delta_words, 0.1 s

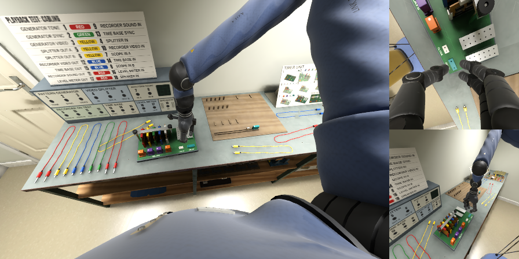R -43 586 412, -1 100 3, 26 -3 97, 22, tips 0 -23 177, 15 21 178, -15 22 178. Base. Head -7 52. Camera 713, 0 79 62, 100 0 0

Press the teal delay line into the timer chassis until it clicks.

R right 42 away 13 tipnear 1 cw 16t500500500i500500500m500500500 B500500500
